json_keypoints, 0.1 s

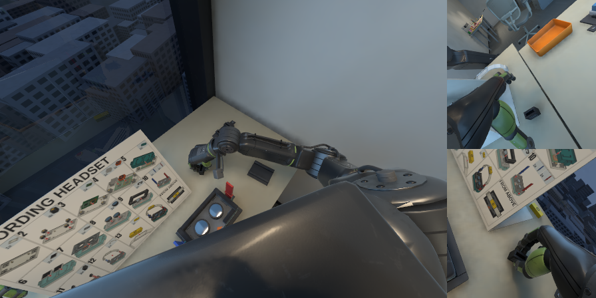R 376 -34 33, 0 -1 -100, 46 89 -1, 13, tips 15 33 124, 24 62 126, 6 62 125, -10 40 63, -21 39 57. L 229 541 76, 2 0 -100, 88 48 1, 96, tips 15 35 107, 21 -129 108, 4 -130 109, -12 -130 105, -30 -122 87. Base. Head -20 58. Camera 86 -21 622, 50 -18 -85, -34 -94 0
{"right": {"points": [376.5, -32.8, 152.8, 368.9, -48.5, 33.0, 384.0, -19.0, 32.7], "thumb": [15.3, 33.5, 123.9], "index": [23.6, 61.5, 125.6], "middle": [6.4, 61.7, 125.1], "ring": [-9.7, 40.2, 63.0], "little": [-20.8, 39.3, 57.2]}, "left": {"points": [227.1, 541.2, 196.4, 279.9, 569.4, 77.2, 178.2, 513.6, 75.5], "thumb": [15.1, 35.4, 107.2], "index": [21.2, -128.9, 107.7], "middle": [4.3, -129.6, 108.6], "ring": [-12.2, -130.1, 105.0], "little": [-29.9, -122.3, 86.8]}, "base": [0.0, 0.0, 0.000], "head": [-0.347, 1.010]}

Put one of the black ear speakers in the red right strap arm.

{"right": {"points": [377.1, -32.7, 191.4, 373.4, -43.1, 71.5, 380.9, -24.2, 71.4], "thumb": [16.1, 41.1, 121.9], "index": [22.8, 56.9, 124.5], "middle": [6.2, 58.3, 124.0], "ring": [-9.8, 40.2, 60.8], "little": [-19.9, 39.3, 54.6]}, "left": {"points": [227.2, 541.2, 196.4, 279.9, 569.4, 77.2, 178.2, 513.6, 75.6], "thumb": [15.0, 35.9, 106.4], "index": [21.2, -128.9, 107.8], "middle": [4.0, -129.5, 109.0], "ring": [-12.2, -129.5, 105.6], "little": [-30.6, -124.1, 84.6]}, "base": [-0.1, 0.0, 0.000]}
